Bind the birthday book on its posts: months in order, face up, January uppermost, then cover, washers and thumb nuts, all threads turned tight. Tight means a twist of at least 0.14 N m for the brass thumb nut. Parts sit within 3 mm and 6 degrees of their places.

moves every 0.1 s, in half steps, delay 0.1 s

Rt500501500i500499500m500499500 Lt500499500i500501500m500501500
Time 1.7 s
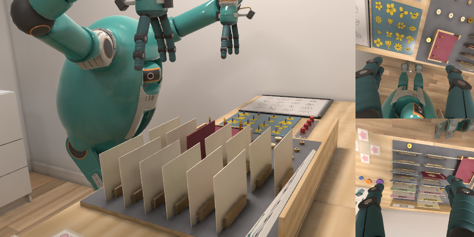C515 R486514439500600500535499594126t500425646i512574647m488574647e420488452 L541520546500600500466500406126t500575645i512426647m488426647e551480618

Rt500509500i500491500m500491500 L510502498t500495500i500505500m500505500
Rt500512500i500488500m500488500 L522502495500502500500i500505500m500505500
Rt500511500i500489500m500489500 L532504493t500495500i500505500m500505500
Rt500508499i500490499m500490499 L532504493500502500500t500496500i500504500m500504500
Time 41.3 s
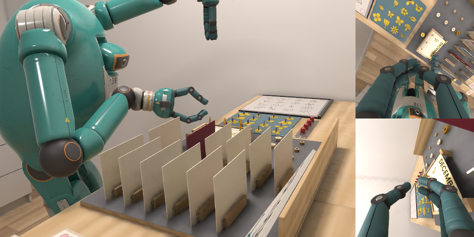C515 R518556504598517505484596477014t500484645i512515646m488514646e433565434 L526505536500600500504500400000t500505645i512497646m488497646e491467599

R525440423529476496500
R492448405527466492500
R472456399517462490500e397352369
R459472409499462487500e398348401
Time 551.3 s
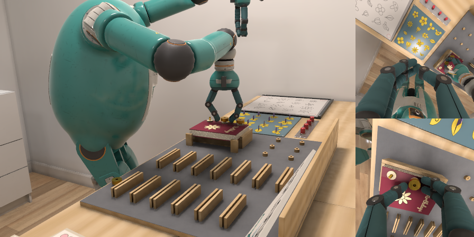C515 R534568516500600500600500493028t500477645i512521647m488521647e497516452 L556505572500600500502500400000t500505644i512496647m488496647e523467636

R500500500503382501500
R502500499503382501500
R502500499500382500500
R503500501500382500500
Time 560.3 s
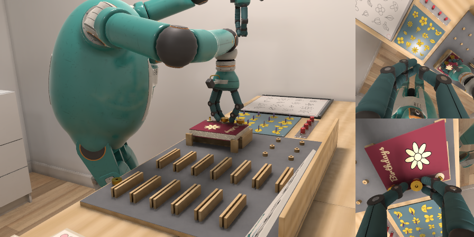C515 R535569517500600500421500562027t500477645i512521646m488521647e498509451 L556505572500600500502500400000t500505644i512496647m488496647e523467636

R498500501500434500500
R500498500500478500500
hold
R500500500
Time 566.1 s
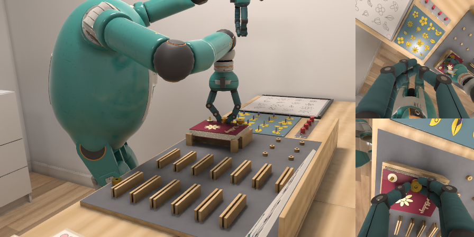C515 R533569517500600501597500475013t500485645i512513645m488515646e496517452 L556505572500600500502500400000t500505644i512496647m488496647e523467636

R503502492
hold
hold
hold
hold
hold
hold
Rt500526486i500486494
hold
hold
hold
hold
hold
hold
hold
hold
hold
hold
hold
hold
hold
hold
hold
hold
Ri500487495m500478490
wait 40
Ri500488496m500477490
Rt500521490i500491497m500482493
Rt500507497i500497499m500494498
Rt500499500i500501500m500501500
Rt500498500i500502500m500502500
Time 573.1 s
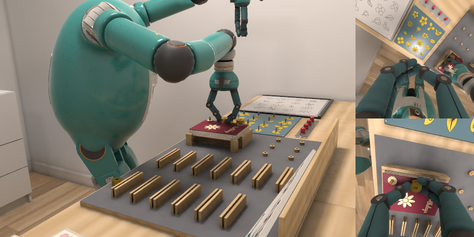C515 R533569518500600501595501469014t500484645i512512646m488516647e497518453 L556505572500600500502500400000t500505644i512496647m488496647e523467636

R500502491t500498500i500504500m500503500
Rt500497500i500505500m500504500
Rm500504500
R499500498500500500500t500498499i500502499
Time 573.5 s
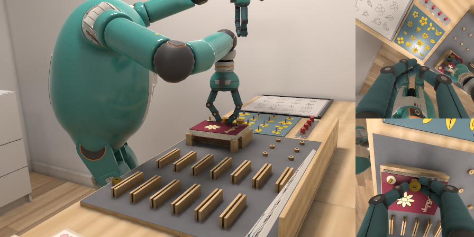C515 R534569517500600500595500468022t500479645i512517646m488519647e496518452 L556505572500600500502500400000t500505644i512496647m488496647e523467636

Rt500500499
Ri500502500
R500498500t500500501i500503501
R500484500t500499501
R502470499500496500500t500498501i500503501m500501500
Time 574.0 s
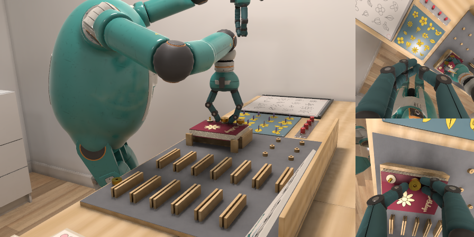C515 R533569517499600500595501468025t500478645i512519645m488522647e496517452 L556505572500600500502500400000t500505644i512496647m488496647e523467636

R509472496500474500500t500498500
R516480492500450500500
R523490487500432500500i500501500
R526496485501418502500
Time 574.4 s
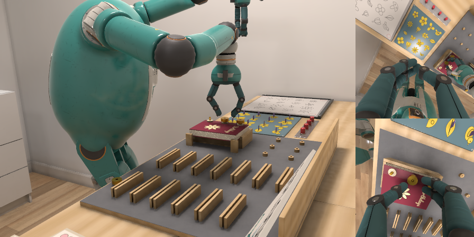C515 R536563515500600500600500494029t500476645i512522646m488523647e497513452 L556505572500600500502500400000t500505644i512496647m488496647e523467636

R526498485501414502500i500501500
R526498485500412500500
R524498486500416500500
R523498487500424500500
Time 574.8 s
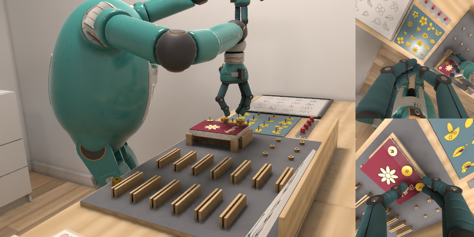C515 R541563512499600500587500549030t500476645i512523646m488523647e498511452 L556505572500600500502500400000t500505644i512496647m488496647e523467636

R516506492500446500500
R509512496500470500500
R504508498500486500500
hold
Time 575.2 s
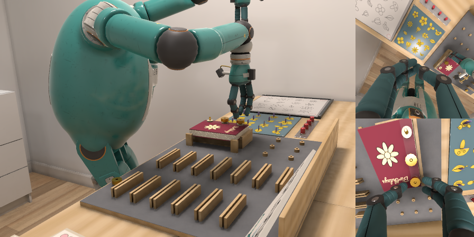C515 R545564510499600500560500580030t500476645i512523646m488523647e499510452 L556505572500600500502500400000t500505644i512496647m488496647e523467636

hold
hold
hold
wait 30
R500510500
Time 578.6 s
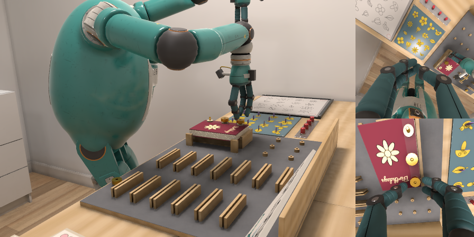C515 R545564510500600500558500581030t500476645i512523646m488523647e499510452 L556505572500600500502500400000t500505644i512496647m488496647e523467636

R500520500
R500524500
R500520500t500504500i500497500m500496500
R500512500i500496500m500495500
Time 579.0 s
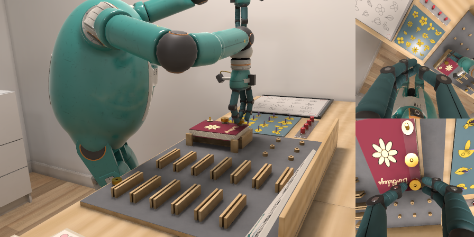C515 R545568510499600500558501581029t500477645i512522646m488522647e498513452 L556505572500600500502500400000t500505644i512496647m488496647e523467636

Rt500504500i500496500m500495500
Rt500504500i500496500m500495500
Rt500504500i500496500m500495500
Rt500502500i500496500m500495500
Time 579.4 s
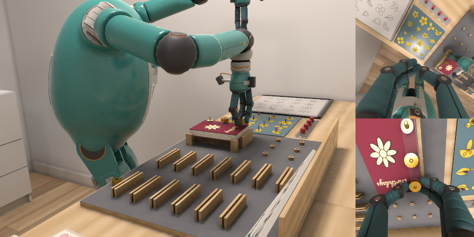C515 R545569510500600500558500581020t500481645i512518646m488517647e498513452 L556505572500600500502500400000t500505644i512496647m488496647e523467636

Rt500499500i500496500m500498500
Ri500499500m500500499
Rt500511496i500494498m500492497
Rt500521491i500487495m500484494
R500500500500504500500i500486494m500484494
R500500500500520500500
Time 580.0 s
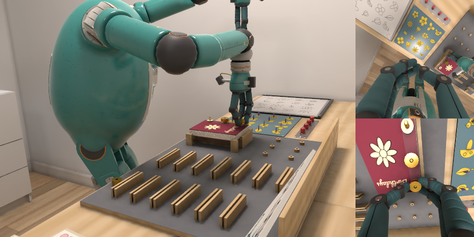C515 R545569510500600500558500581014t500483645i512514646m488514646e498513452 L556505572500600500502500400000t500505644i512496647m488496647e523467636

R500500500500538500500t500521491i500485494m500482493
R500500500500544500500t500523489i500483493m500480491
R502500499500544500500t500526487i500482492m500478490
R502500499499528498500
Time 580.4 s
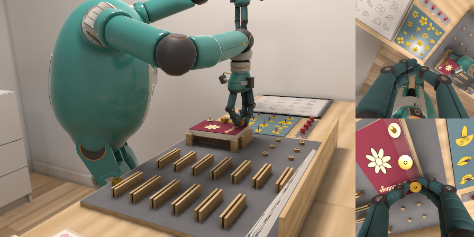C515 R544569511499600500577500563014t500483645i512512645m488515647e498514452 L556505572500600500502500400000t500505644i512496647m488496647e523467636

Ri500486493m500476489
R505500496500502500500i500487494
hold
hold
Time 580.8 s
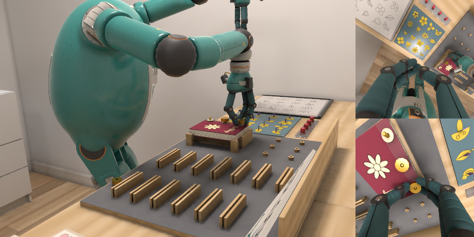C515 R544569511499600500582500557012t500484645i512510645m488515647e498514453 L556505572500600500502500400000t500505644i512496647m488496647e523467636

hold
hold
hold
Ri500489495m500475488
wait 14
Ri500490496
hold
hold
hold
hold
hold
Rm500474487
hold
hold
hold
hold
hold
hold
hold
hold
hold
hold
Rt500520491i500493498m500480491
Rt500507497i500498499m500493497
Rt500499500i500501500m500501500
Rt500498500i500502500m500502500
Rt500497500i500503500m500503500
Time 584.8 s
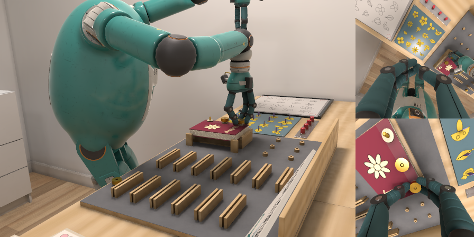C515 R544569511499600501582500557015t500482645i512512646m488517647e498514452 L556505572500600500502500400000t500505644i512496647m488496647e523467636

Rt500497500i500503500m500504500
R501500497t500494500i500508500m500505500
Ri500509500
Rt500498500
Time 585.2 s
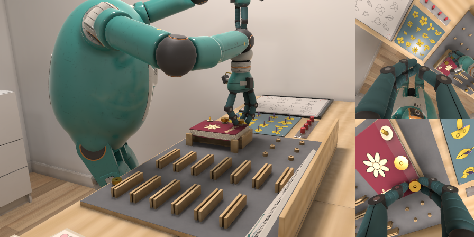C515 R545569510500600500583500556024t500478645i512517646m488521647e498514452 L556505572500600500502500400000t500505644i512496647m488496647e523467636

Ri500503501
hold
Re497518504
Re494542510
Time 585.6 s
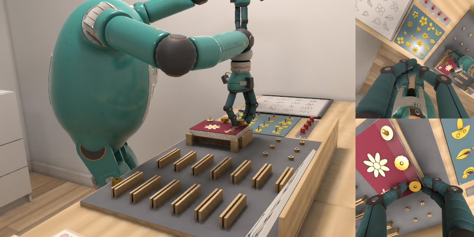C515 R545569510500600500582500557031t500476645i512524647m488523647e498514452 L556505572500600500502500400000t500505644i512496647m488496647e523467636

R500500500e493556517
Re492558520
Re493558523
R501500502e493558528
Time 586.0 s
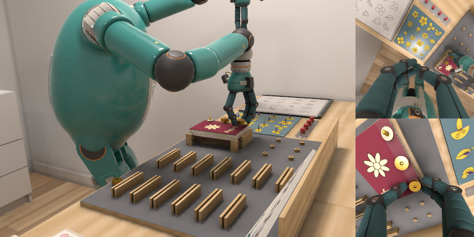C515 R545569510500600500582500557031t500476645i512523647m488523647e496525455 L556505572500600500502500400000t500505644i512496647m488496647e523467636

Re493556532
R500492500t500502499i500498499m500498499e498534523
R500480500t500505499i500495499m500495499e505496502
R493466495t500501500i500498500m500498500e508462479
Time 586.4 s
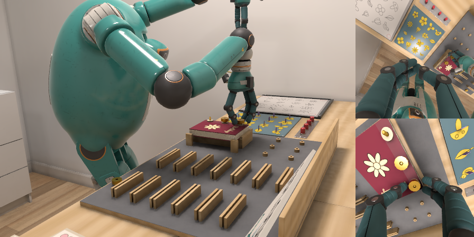C515 R545568510499600501582500557030t500476645i512523647m488522647e495536461 L556505572500600500502500400000t500505644i512496647m488496647e523467636

R478456482500496500500t500503499i500497499m500497499e496442460
R459462466500494500500t500499501i500501501m500502501e473430440
R439480451i500501500m500502500e445418422
R425496440501498502500t500498501e420418421
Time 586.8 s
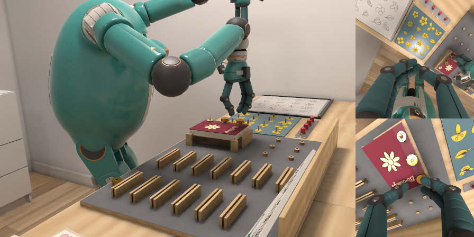C515 R540560506500600500581500559024t500479645i512520646m488519646e493524453 L557505572500600500502500400000t500505644i512496647m488496647e523467636

R421500436501496502500i500501500m500501500
R422498438e401444445
R422502438501496502500e397442456
R433500443e404430466
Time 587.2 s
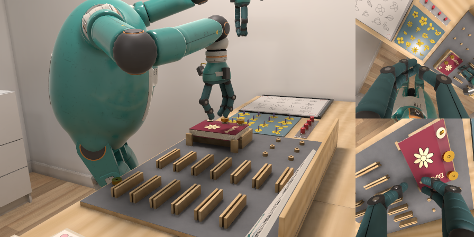C515 R523559493500600500580500560027t500477645i512521646m488521646e474509438 L556505572500600500502500400000t500505644i512496647m488496647e523467636

R449498458
R461502470501498502500
R467500472e454434497 Le500498500
R466500474500498500500e454456497 Le500496500
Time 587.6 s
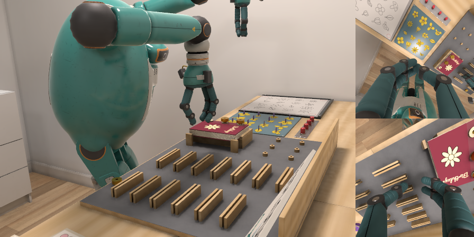C515 R511559483500600500578500562027t500477646i512521646m488521646e456494433 L556505572500600500502500400000t500505644i512496647m488496647e523467636

R456502468500496500500
R444502456
R434500445498498501500
R427500440498496501500
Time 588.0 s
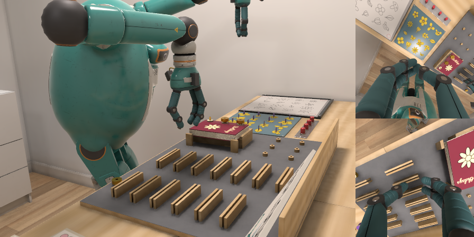C515 R502560476500600501577499564027t500477646i512521646m488522646e441496432 L557505572500600500502500400000t500505644i512496647m488496647e523466636

R423500437498496501500
R422500438498496501500
R424500439498496501500
R423500437501496502500
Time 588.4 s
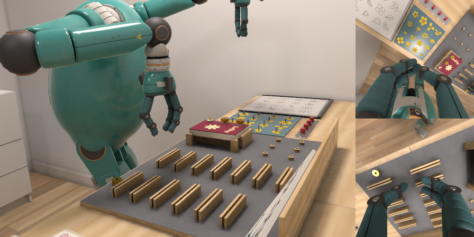C515 R485559462500600500575500566027t500477646i512521646m488522646e414508437 L556505572500600500502500400000t500505644i512496647m488496647e523466636

R423500437501494502500
R422500440
R431508444498496501500e434518552
R449530458498496501500e456526543
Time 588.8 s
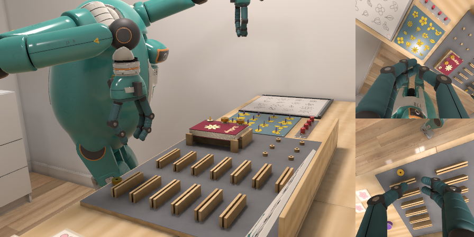C515 R465559446500600501573500569027t500477646i512521646m488522646e390512452 L556505572500600500502500400000t500505644i512496647m488496647e523466636

R469544477e474524530
R487542491e489514514
R499530498
R500514500
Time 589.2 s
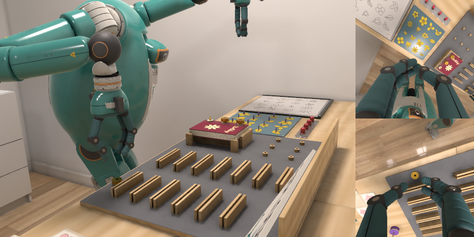C515 R460567442500600500572500570027t500477646i512521646m488522646e387515456 L556505572500600500502500400000t500505644i512496647m488496647e523466636

hold
hold
hold
hold
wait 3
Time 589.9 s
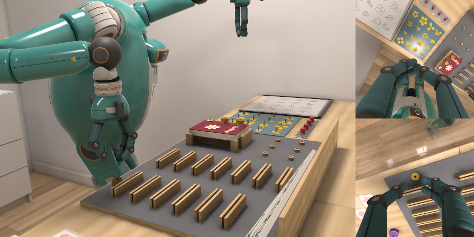C515 R460569442500600500572500570027t500477646i512521646m488522646e387516456 L556505572500600500502500400000t500505644i512496647m488496647e523466636

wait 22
R500512500500496500500
R500524500500494500500
R500536500500492500500
R500544500500490500500
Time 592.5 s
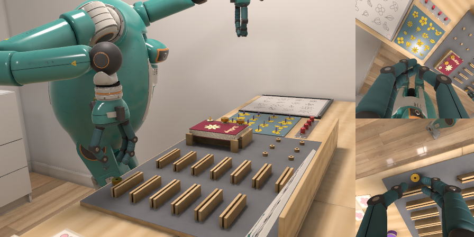C515 R460572442500600500570500572027t500477646i512521646m488522646e387517456 L556505572500600500502500400000t500505644i512496647m488496647e523466636

R500542500500490500500
R500534500500494500500
R500526500
R500520500t500504500i500496500m500496500
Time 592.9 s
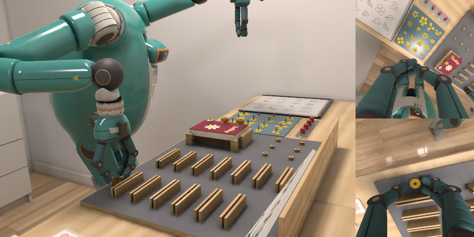C515 R459581442499600500565500576027t500477646i512521646m488522646e387520457 L556505572500600500502500400000t500505644i512496647m488496647e523466636

R500510500t500505500i500495500m500495500
Rt500505500
Rt500505500i500495500m500495500
Rt500501500i500499500m500495500
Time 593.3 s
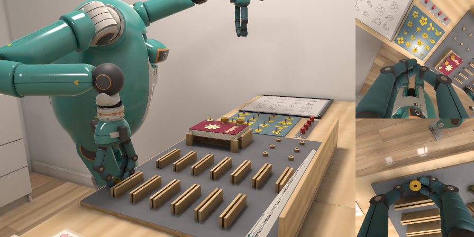C515 R459583442499600500565500576019t500481646i512518647m488517646e387520457 L556505572500600500502500400000t500505644i512496647m488496647e523466636

Rt500499500m500495500
Rt500504499i500497499m500499499
Rt500508497i500495498m500498498
R500498500i500496499m500499499
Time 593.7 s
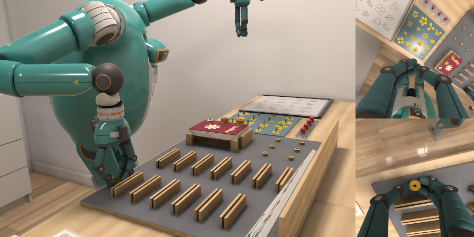C515 R459583442499600500565500576018t500482646i512517647m488515647e387520457 L556505572500600500502500400000t500505644i512496647m488496647e523466636

R500486500i500495499m500497499
R500468500i500494498m500496499
R500448500500502500500
R500432500500506500500t500506498
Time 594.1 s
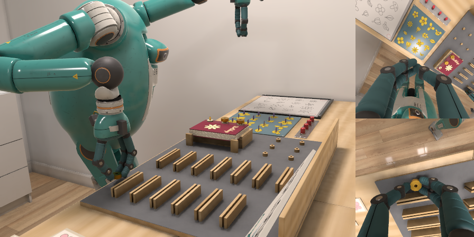C515 R459578442499600500566500576016t500483645i512517647m488516646e387519457 L556505572500600500502500400000t500505644i512496647m488496647e523466636

R502414499500508500500m500495498e501472488
R504406505t500507498i500493498e507472486
R523424529502476499500t500508497m500494498
R542450555502446499500
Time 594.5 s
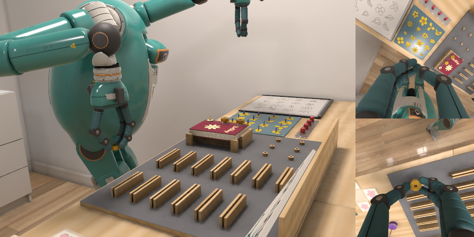C515 R462558444500600500563500578015t500483645i512516647m488515646e388511453 L556506572500600500502500400000t500505644i512496647m488496647e523467636

R557476573500426500500
R559494576501418502500
R542500555501440502500
R523498529500466500500e529470477
